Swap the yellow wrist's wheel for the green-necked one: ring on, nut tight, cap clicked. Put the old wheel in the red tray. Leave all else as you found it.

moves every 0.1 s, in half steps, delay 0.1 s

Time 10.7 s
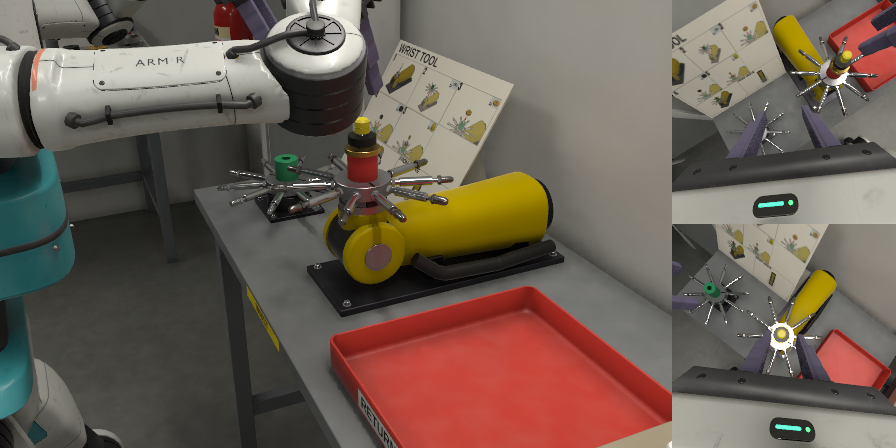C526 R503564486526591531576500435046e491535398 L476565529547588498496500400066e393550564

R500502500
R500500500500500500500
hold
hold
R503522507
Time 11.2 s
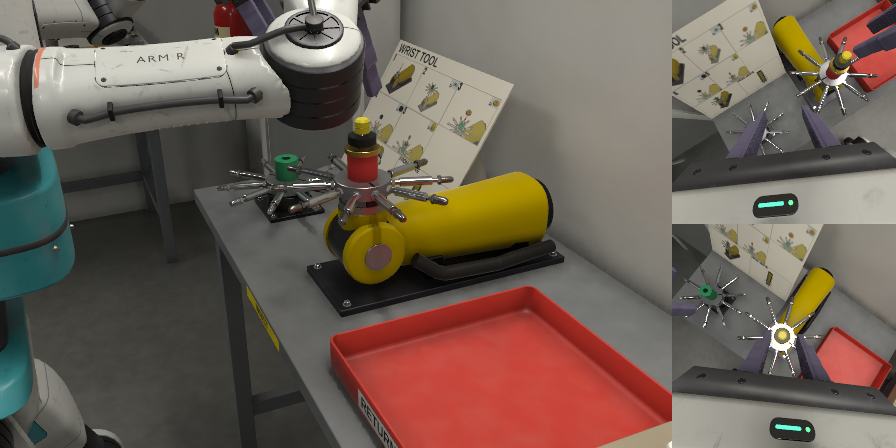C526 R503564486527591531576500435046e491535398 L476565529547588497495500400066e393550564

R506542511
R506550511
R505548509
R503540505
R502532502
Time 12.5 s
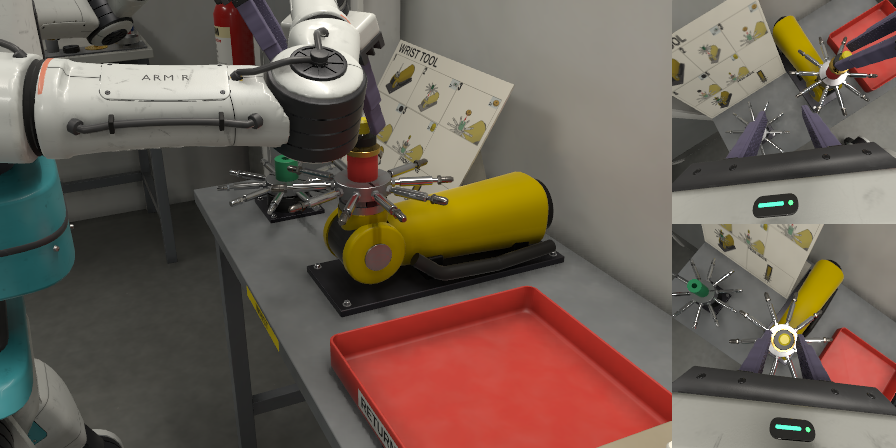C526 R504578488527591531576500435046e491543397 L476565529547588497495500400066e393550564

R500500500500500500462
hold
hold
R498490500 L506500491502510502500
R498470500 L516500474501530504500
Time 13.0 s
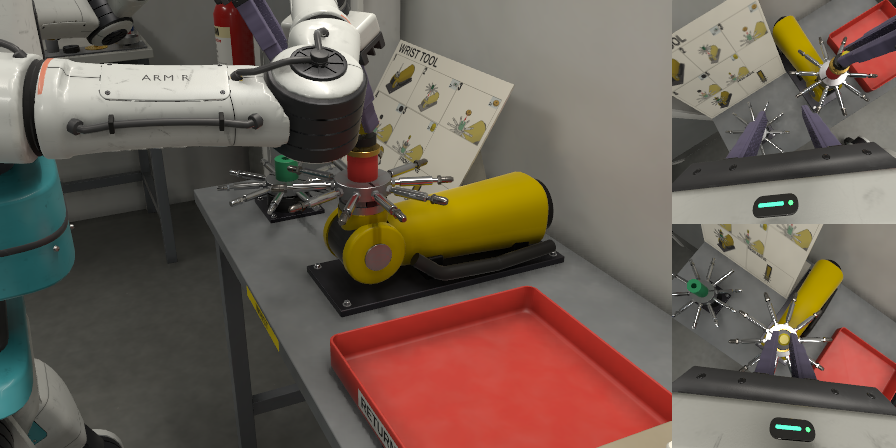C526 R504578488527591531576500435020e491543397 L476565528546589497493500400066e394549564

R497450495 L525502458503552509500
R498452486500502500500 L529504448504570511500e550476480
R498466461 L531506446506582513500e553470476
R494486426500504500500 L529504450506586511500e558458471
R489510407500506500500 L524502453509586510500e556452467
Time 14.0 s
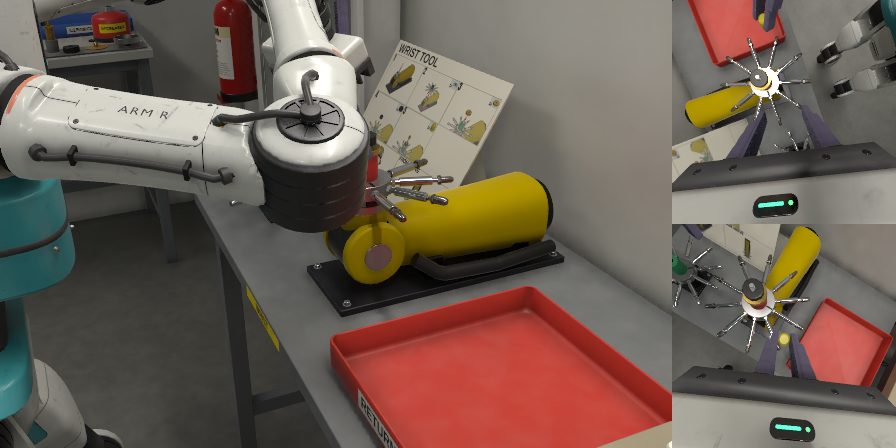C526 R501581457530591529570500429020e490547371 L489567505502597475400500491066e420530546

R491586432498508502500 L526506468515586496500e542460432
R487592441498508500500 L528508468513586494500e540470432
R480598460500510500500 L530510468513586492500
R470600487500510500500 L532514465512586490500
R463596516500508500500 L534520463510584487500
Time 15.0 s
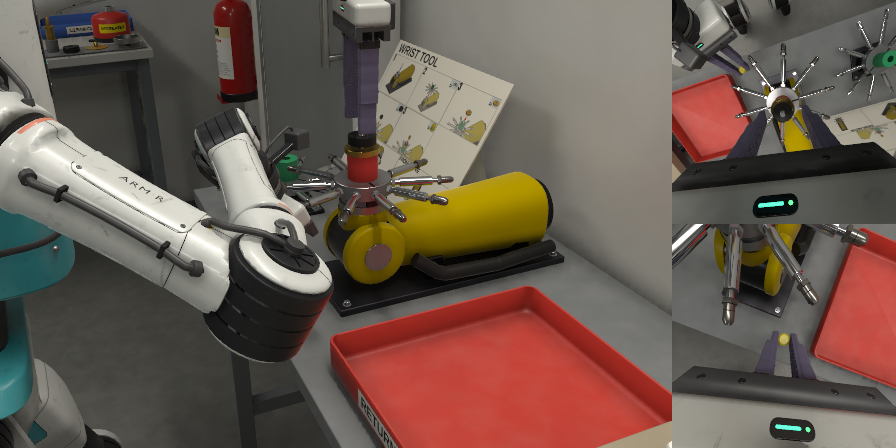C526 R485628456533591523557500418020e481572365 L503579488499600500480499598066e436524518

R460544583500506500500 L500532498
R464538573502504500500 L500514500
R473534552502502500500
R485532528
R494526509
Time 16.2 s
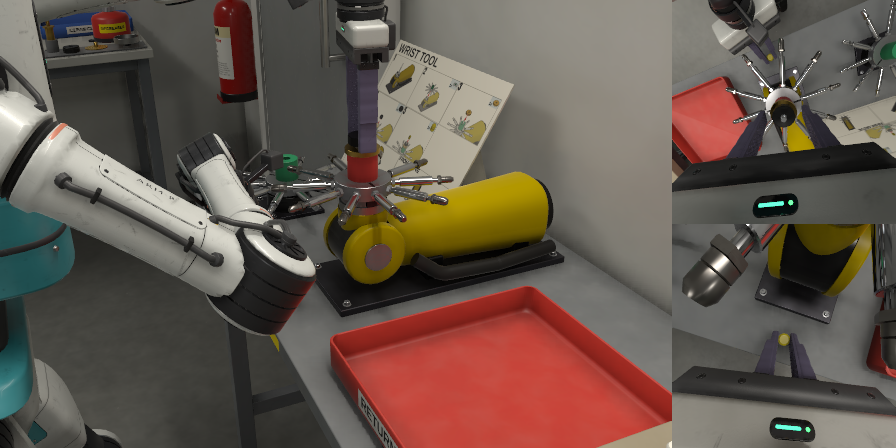C526 R476642476535591522554500416020e476583390 L504584488500600500482500598066e436527519

L500500500500500500460
L500500502500500500460
hold
R496488497 L500500502500484500500
R491470494 L500500502500456500500
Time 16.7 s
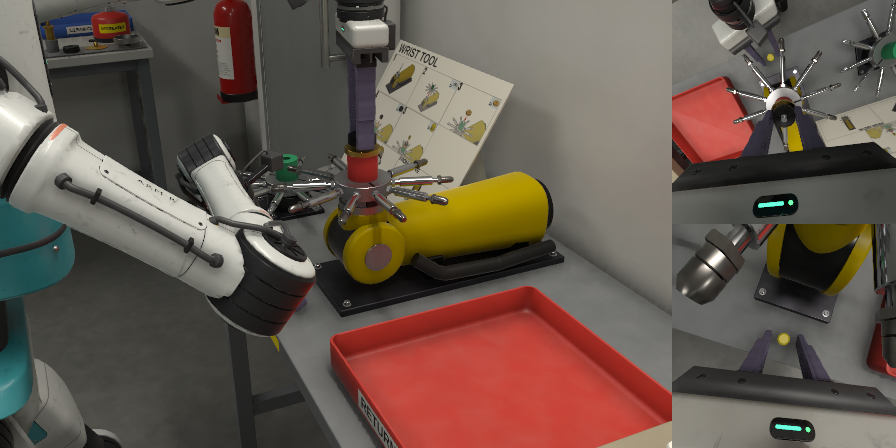C526 R475642475534591522554500416046e477583389 L504584487500600500481500598040e436527519

R488456486 L500500502500426500500
R488448474e516478488 L500500502500404500500
R497444459500498500500e531458475 L500500502500392500500
R510442441e532450451 L500500502500388500500
R518440428498498500500 L500500502500388500500
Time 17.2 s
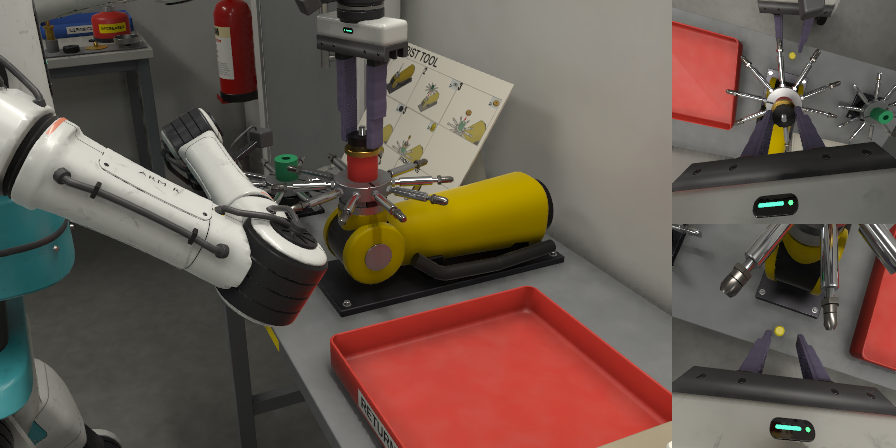C526 R473630470535591523554501416046e481578386 L504584487500600500423500564040e436527519

R524438427498498502500 L500500502500390500500
R532436430498496502500 L500500502500390500500
R539434434 L499500504502388500500
R544432442500498500500 L497500504502388500500
R551430450500496500500 L497500504500390500500
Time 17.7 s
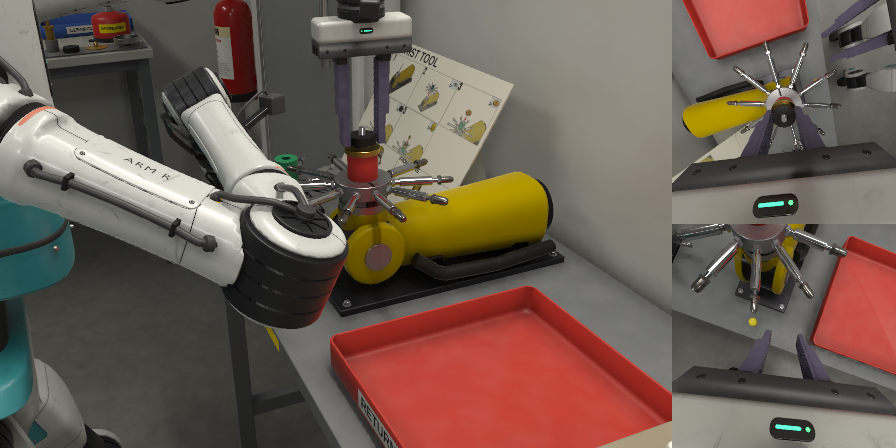C526 R481612451534591524556500417046e485565366 L504584487500600500406500466040e436526519

R559428461498496500500 L497500504500390500500
R566430470 L498500502502388500500
R570432479498498500500 L498500502502388500500
R574432484500496500500 L498500502500390500500
R573432486 L498500502500390500500
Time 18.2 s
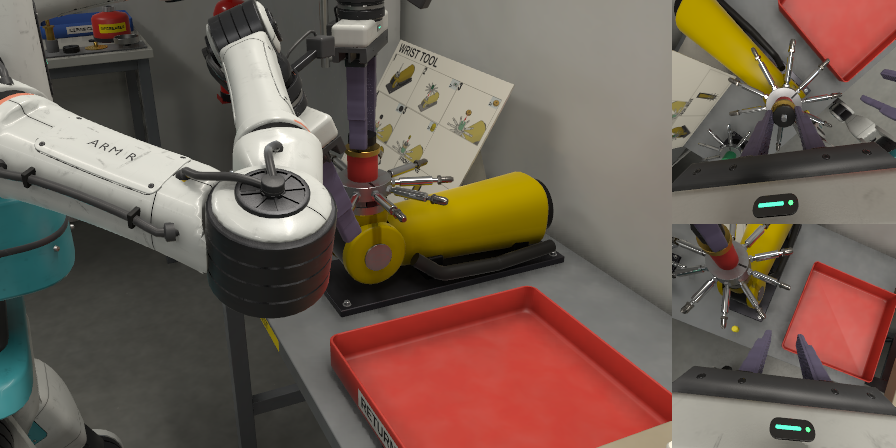C526 R499591440533591524559500420046e484551351 L504584488501600500493500400040e436526519

R572434483 L498500502500390502500
R561444486500498498500 L498500502500390502500
R546458489 L498500502500390500500
R528476492 L498500500500390500500
R511490498 L498500500500388500500
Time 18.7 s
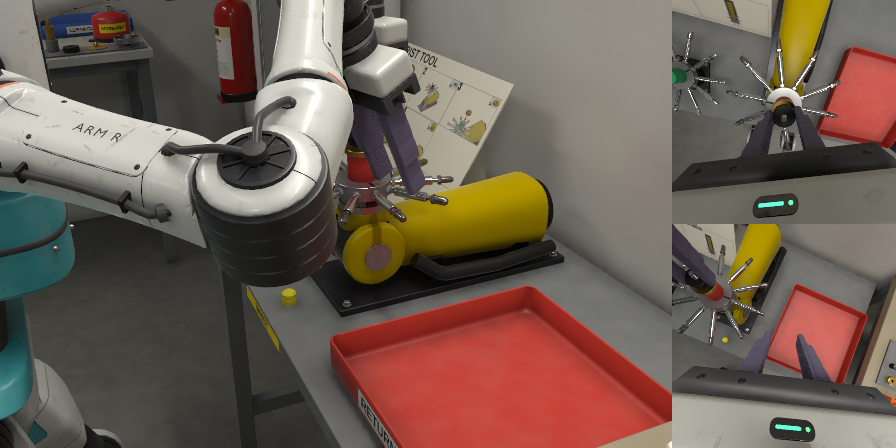C526 R515577436532591525561501421046e484545351 L504584488500600500582500443040e436525519

R502498500 L498500500500390500500
L498500500500390500500
R500500500 L498500500500398500500
L498500500500416500500
L500500500500444500500
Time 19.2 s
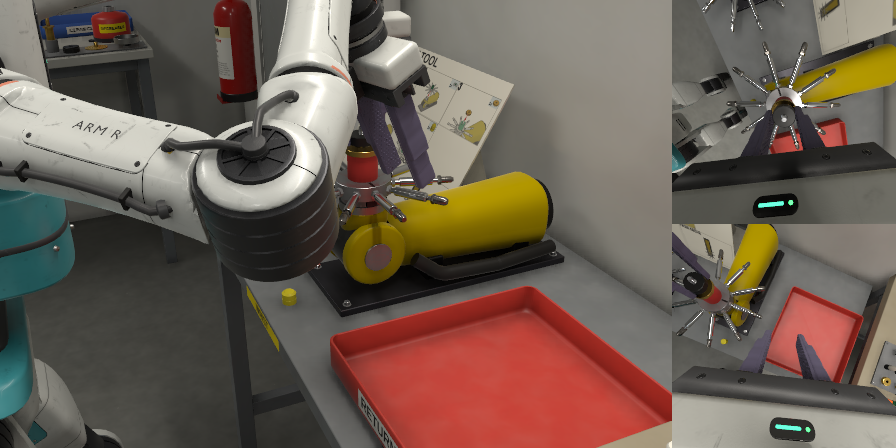C526 R516576436533591525561500421046e484545351 L504584488500600500592500539040e436524519

L500500500500474500500
hold
hold
L500500500500500500510
hold
hold
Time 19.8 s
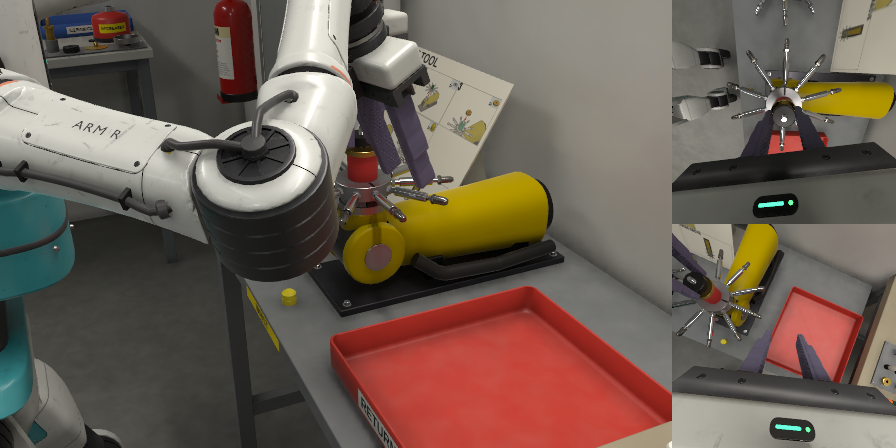C526 R516576436533591525561500421046e484545351 L504584488500600500584500555040e436524519

hold
L500500500500506500500
L500500500500534500500
L500500500500566500500
L500500500500590500500
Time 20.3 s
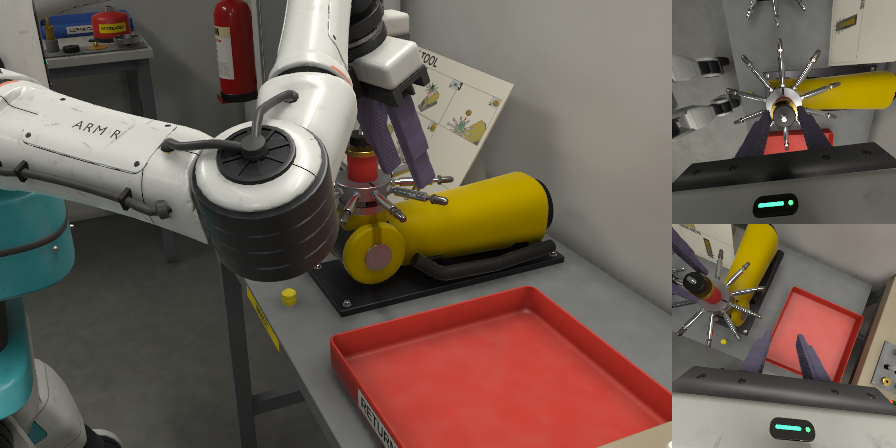C526 R516576436533591525561500421046e484545351 L504584488500600500595500531050e436524519

L500500500500604500500
L500500500500608500500
L500500500500610500500
L500500500500610500500
L500500500500610500500
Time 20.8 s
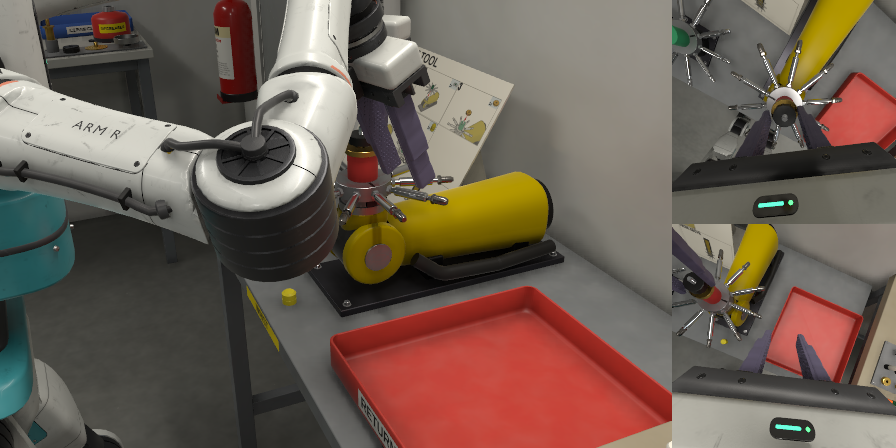C526 R516576436533591525561500421046e484545351 L504584488500600500577500436050e436525519

L500500500500610500500
L500500500500610500500
L500500500500610500500
L500500500500610500500
L500500500500610500500
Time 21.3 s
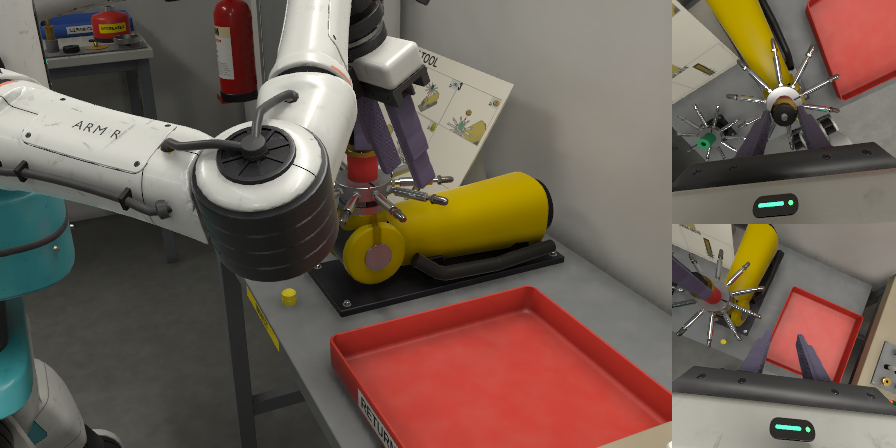C526 R516576436533591525561500421046e484545351 L504584488500600500493500400050e436526519

L500500500500610500500
L500500500500610500500
L500500500500608500500
L500500500500608500500
L500500500500610500500
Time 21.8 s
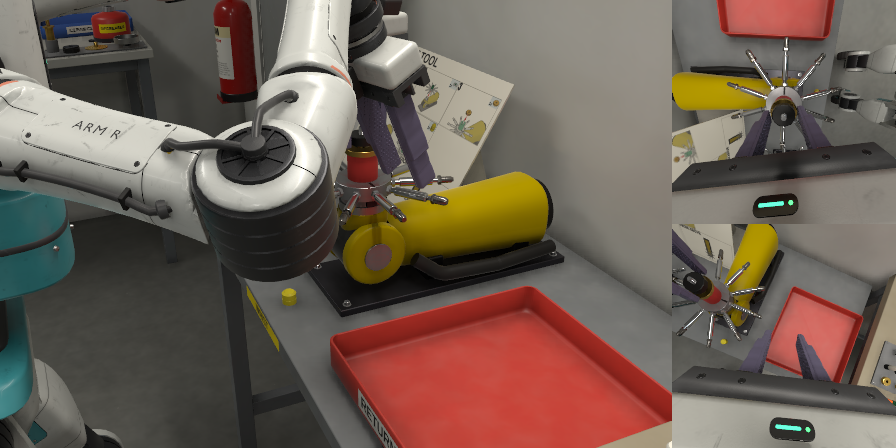C526 R516576436533591525561500421046e484545351 L504584488500600500407500464050e436526519

L500500500500610500500
L500500500500610500500
L500500500500610502500
L500500500500610502500
L500500500500610500500
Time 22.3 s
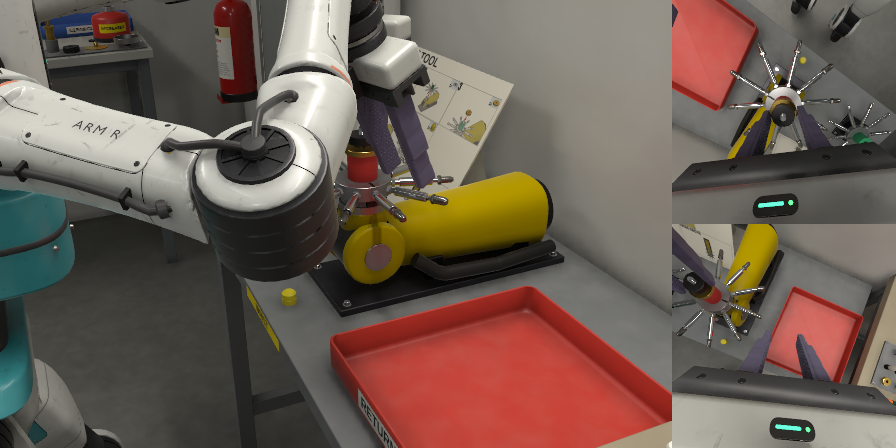C526 R516576436533591525561500421046e484545351 L504584488500600500422500563050e436527519

L500500500500608498500
L500500500500598500500
L500500500500580500500
L500500500500546500500
L500500500500516500500
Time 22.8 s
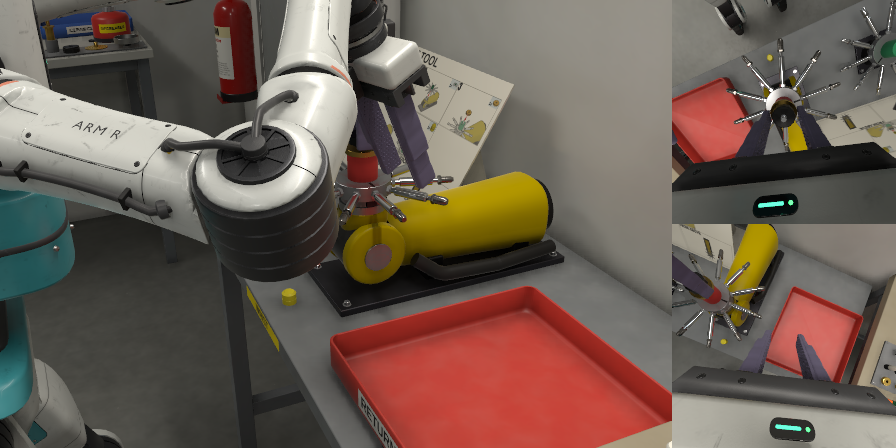C526 R516576436533591525561500421046e484545351 L504584488500600500490500599050e436527520

hold
hold
L502500500502500500460
L502500500502500500460
L500500500500498500460
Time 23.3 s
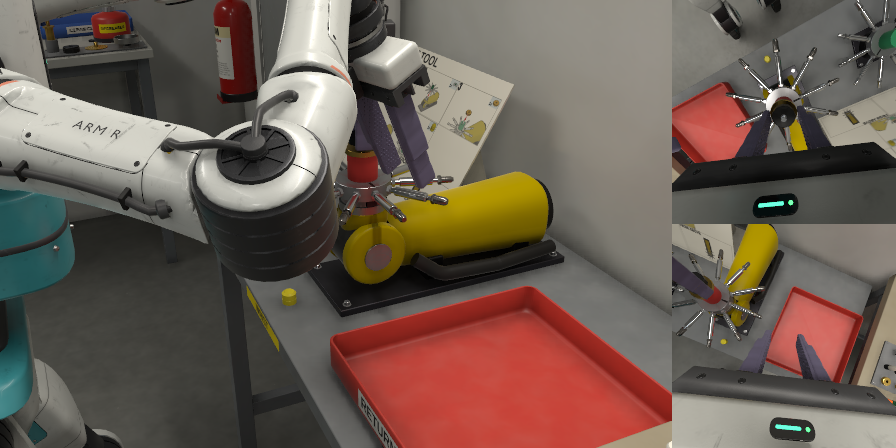C526 R516576436533591525561500420046e484545351 L504584488500600500491500600044e436527519

L500500500500500500460
L500500502500494500490
L500500502500466500490
L500500502500434500490
L500500502500408500500
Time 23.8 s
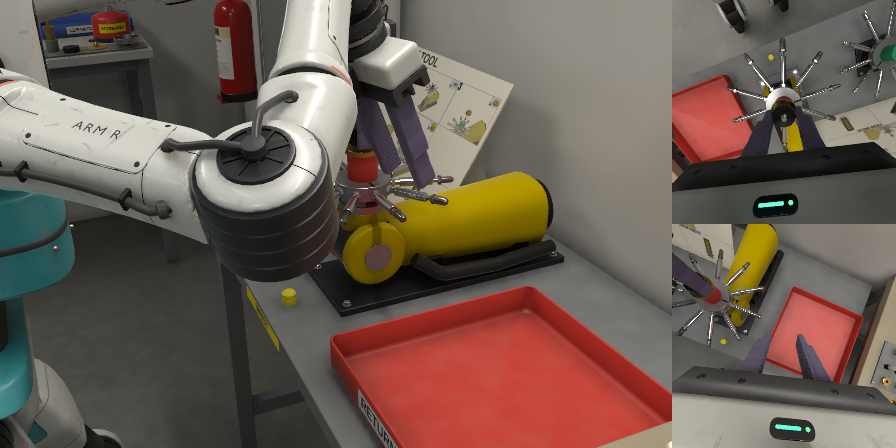C526 R516576436533591525561500420046e484545351 L504584488500600500466500594041e436527519

L500500502500396500500
L500500502500392498500
L500500502500390498500
L500500502500388500500
L500500502500390500500
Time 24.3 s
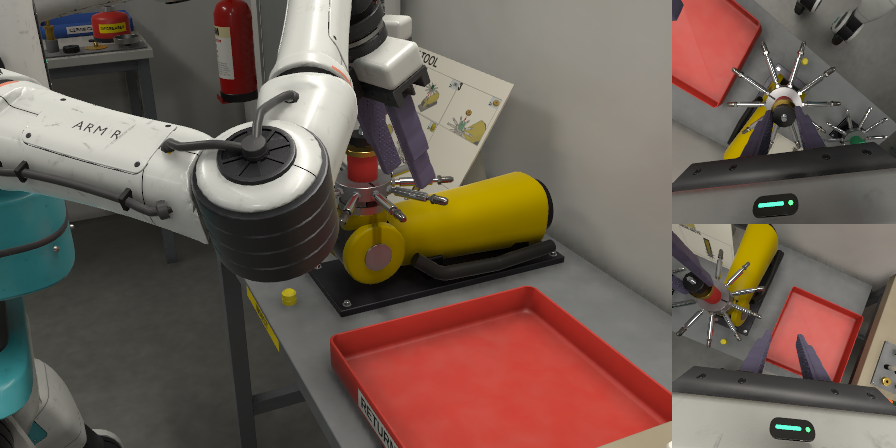C526 R516576436533591525561500421046e484545351 L504584487500600500402500520041e436526519

L500500502500390500500
L498500502500390500500
L498500502500390500500
L498500502500390500500
L498500502502390500500
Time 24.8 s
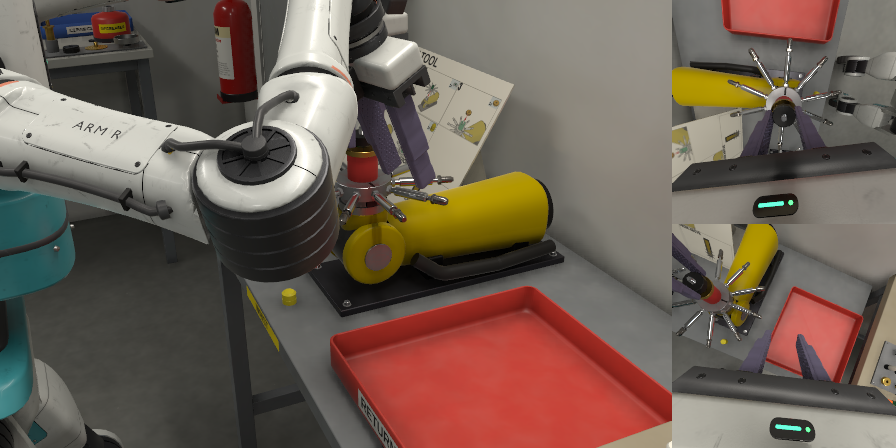C526 R516576436533591525561500421046e484545351 L504584487500600500433500426041e436526519

L498500502502390500500
L498500502500390500500
L498500502500390500500
L498500502502390500500
L498500502502390500500
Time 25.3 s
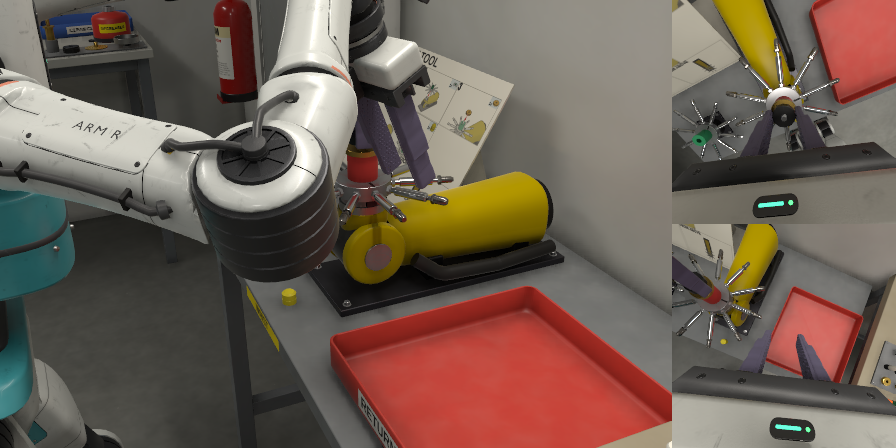C526 R516576436533591525561500421046e484545351 L504584488500600500520500402041e436526519

L498500502500390500500
L498500502500390500500
L498500502502390500500
L498500502500390500500
L498500502500390500500
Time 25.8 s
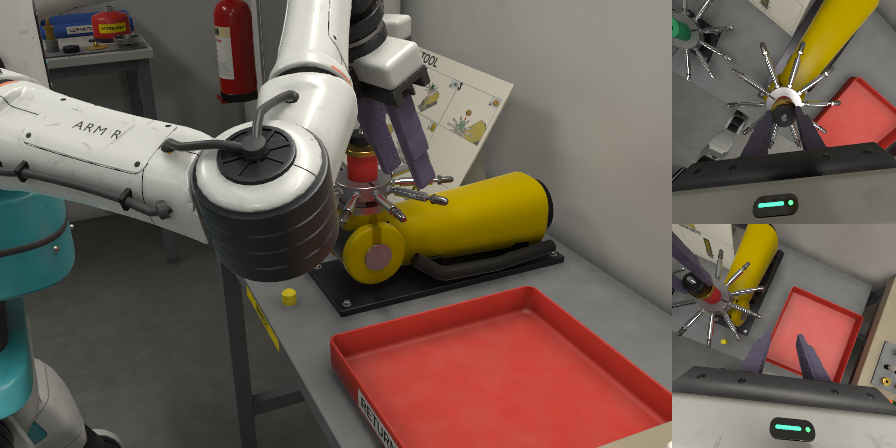C526 R516576436533591525561500421046e484545351 L504584488501600500598499478041e436525520

L498500502500392502500
L498500502500402502500
L498500502500418500500
L498500502500452500500
L498500502500482502500
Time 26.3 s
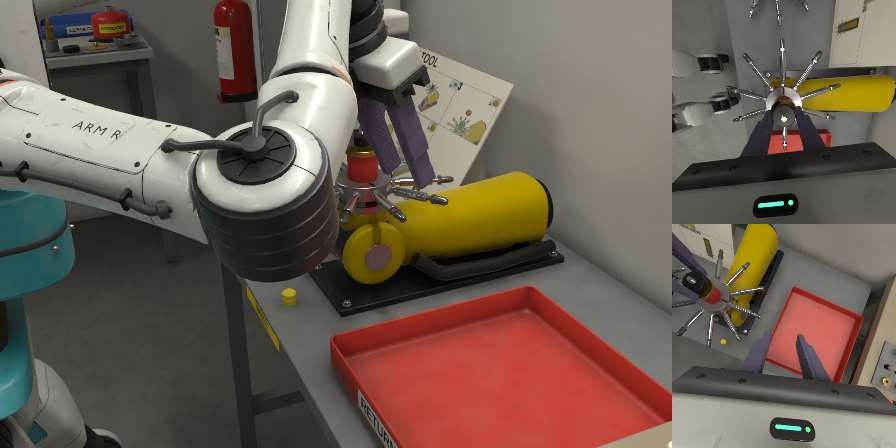C526 R516576436533591525561500421046e484545351 L504584488501600500584500554041e436524519

hold
hold
L498500502500502500510
hold
hold
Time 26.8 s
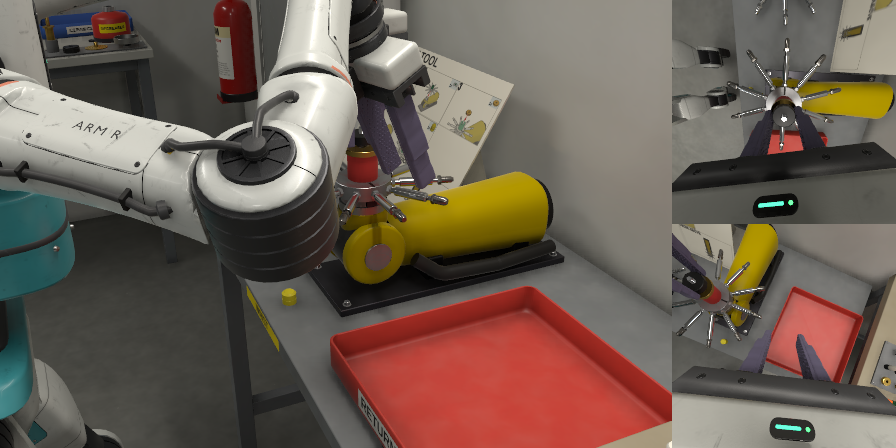C526 R516576436533591525561500421046e484545351 L504584488501600500583500555041e436524520

hold
L500500500
hold
L500500498500506502500
L500500500500534500500
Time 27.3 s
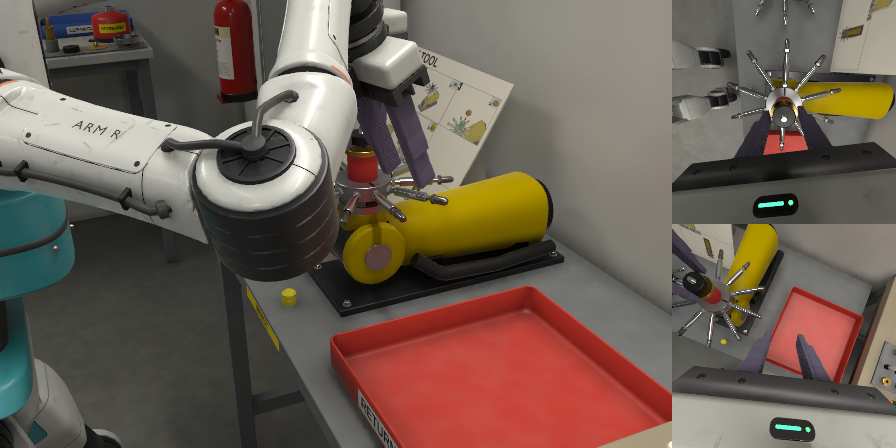C526 R516576436533591525561500421046e484545351 L504584488500600500584500555051e436524519

L500500500500566500500
L500500500500590500500
L500500500500604500500
L500500500500610500500
L500500500500610500500
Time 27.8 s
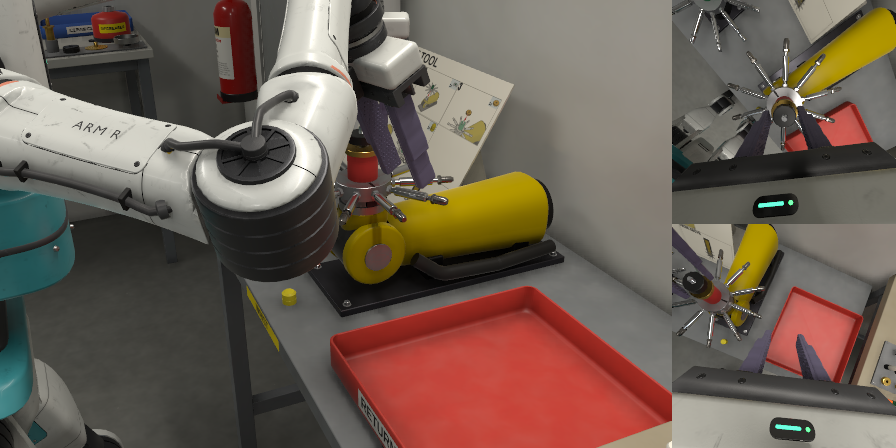C526 R516576436533591525561500421046e484545351 L504584488500600500596500473051e436525519

L500500498500610500500
L500500500500610500500
L500500500500610500500
L500500500500610500500
L500500500500610500500
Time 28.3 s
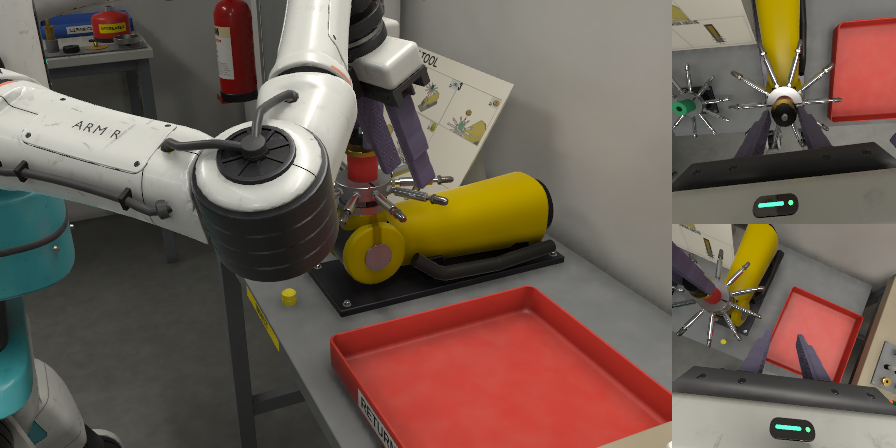C526 R516576436533591525561500421046e484545351 L504584488500600500525500403051e436525519

L500500500500610500500
L500500500500610500500
L500500500500610500500
L500500500500610500500
L500500500500610500500
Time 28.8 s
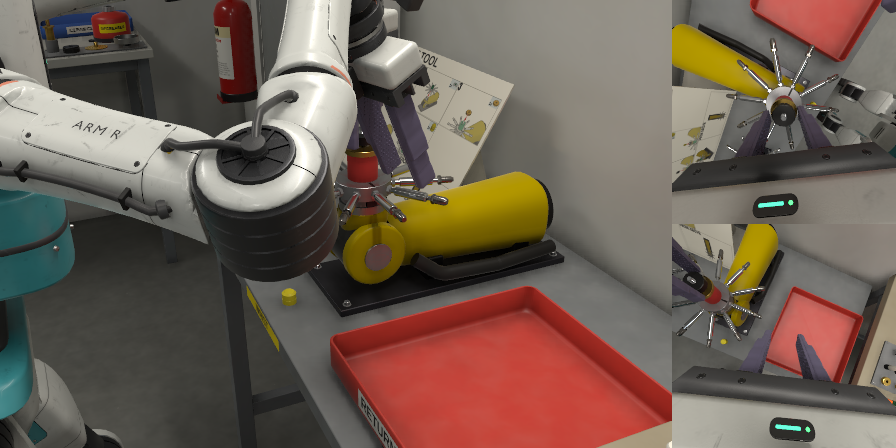C526 R516576436533591525561500421046e484545351 L504584488500600500429500430051e436526519

L500500500500608500500
L500500500500608502500
L500500500500610502500
L500500500500610500500
L500500500500610500500
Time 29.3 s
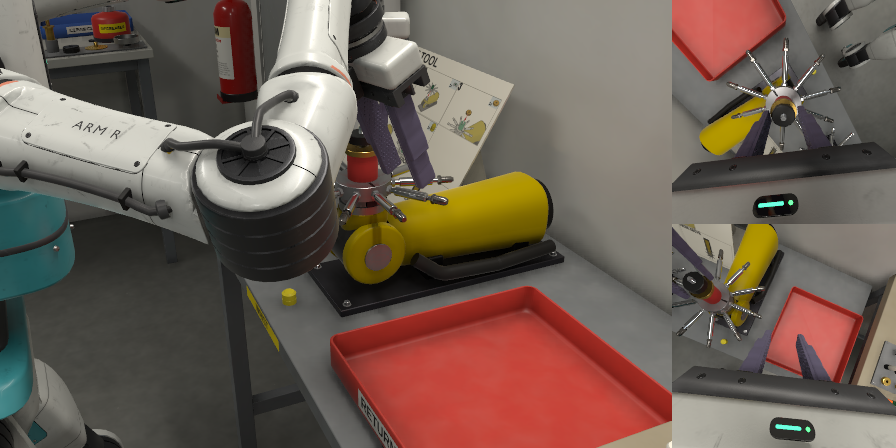C526 R516576436533591525561500421046e484545351 L504584488500600500403500526051e436526519

L500500500500610500500
L500500500500610500500
L500500500500608500500
L500500500500598500500
L500500500500582500500
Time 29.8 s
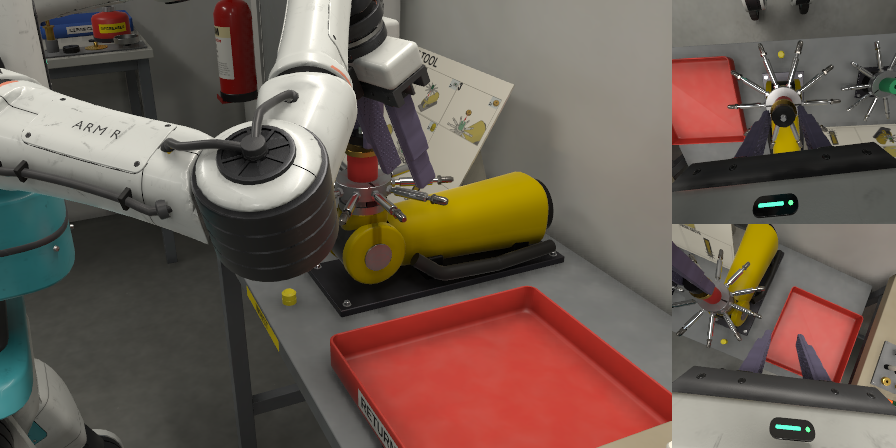C526 R516576436533591525561500421046e484545351 L504584488500600500463500593051e436527520

L500500500500548500500
hold
hold
hold
L500500500502500500460
L500500500500500500460
